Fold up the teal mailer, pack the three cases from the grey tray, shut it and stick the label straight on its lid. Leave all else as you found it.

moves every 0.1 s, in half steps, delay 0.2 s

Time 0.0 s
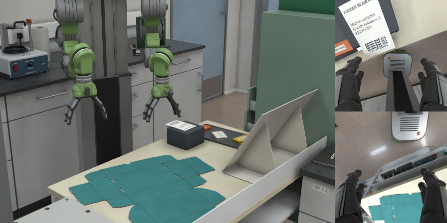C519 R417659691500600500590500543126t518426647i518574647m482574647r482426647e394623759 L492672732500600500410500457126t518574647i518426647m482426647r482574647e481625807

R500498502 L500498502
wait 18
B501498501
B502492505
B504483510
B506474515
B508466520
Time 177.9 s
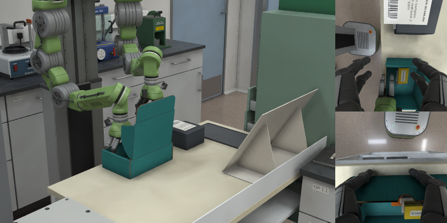C519 R453692671501600499566500575079t518453647i518547647m482548647r482452647e392645716 L482664698500600500575500433093t518555646i518446647m482446647r482555646e460623769

R494482504 L524480494486500504500
R494436504 L548460487474502508500
R502398500m500499500r500501500 L562458475474502508500
R498396508500500500500m500501499r500497499 L563466461480500506500
R486428528490500490500r500496499 L565476449486500502500
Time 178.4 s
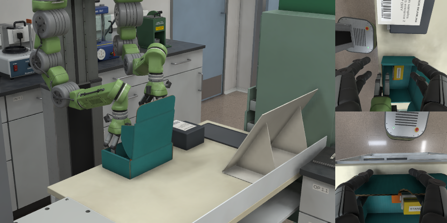C519 R453684671499600501566500575079t518453647i518547647m482546648r482457648e394640715 L489659696496599488574495433093t518555646i518446647m482446647r482555646e464624769

R475468548482500480500r500496499 L569482439490500502500
R473502556476500474500m500501499e409528567 L569490435496500502500
R481526552476500474500e401526563 L569496433502500500500e529484462
R499542538480500474500 L571498433504500500500
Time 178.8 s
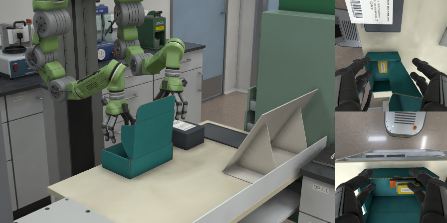C519 R450672678509599491566500575079t518453647i518547647m482547647r482453647e382641724 L504654684493598479574491434093t518555646i518446647m482446647r482555646e474620757

R512548520482500478500 L573498433506500502500
R520538504484500480500 L575496431506500502500
R520528496488500484500 L565502431504498502500
R510514496 L525504428504498502500
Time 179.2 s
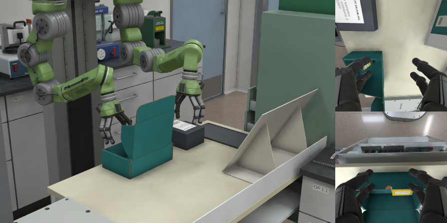C519 R451680684526593476566500575079t518453647i518547647m482548647r482452647e368647731 L520653669491598484574496433093t518555646i518446647m482446647r482555646e487609741

R502502500498500496500 L479508426504500502500
L437512431
Rr500500499 L413516441
L408516465
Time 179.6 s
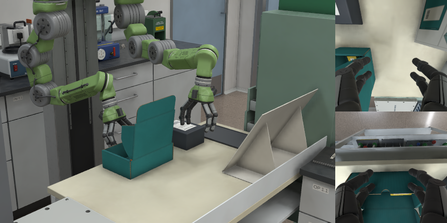C519 R453683683532591472567500575079t518453647i518547647m482548646r482452647e366647732 L523655654488599488574501433093t518555646i518446647m482446647r482555646e490599727

L412512487
R500500502 L416510509502500498500
L424508521504500496500
L440510529504500498500
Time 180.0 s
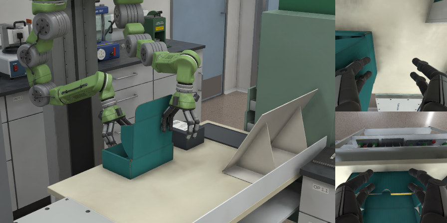C519 R453683683532591472567499575079t518453647i518547647m482548646r482453646e366647732 L504658647489599487574500433093t518555646i518446647m482446647r482555646e480605726

L456514531
L464522530504500498500i500497499
L470524528506500496500i500495499
Rr500500501 L480518518i500493499m500498500
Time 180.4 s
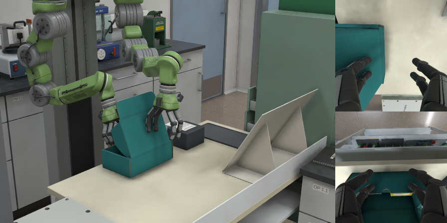C519 R453683683532591473566499575079t518453647i518547647m482547646r482452646e366647732 L492660652491599490574500433089t518555646i518449647m482447647r482555646e473612731

Li500491499
Li500490499m500497500
Li500489499m500496499
L498504504502498500500i500489499
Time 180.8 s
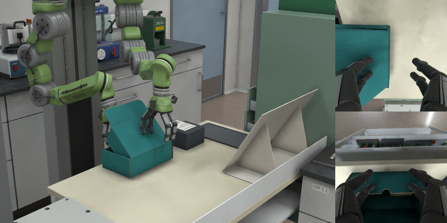C519 R453683683532591472567499575079t518453647i518547647m482548646r482453647e366647732 L489663655493599492574500433088t518555646i518450647m482447647r482555646e471613733

L494512508504498498500i500488499
R496500506m500500501 L490520512506500494500i500488499m500498500
R472500526502500504500 L488526512506500494500i500487498
R449496549504500506500 L490530510506500494500m500501500
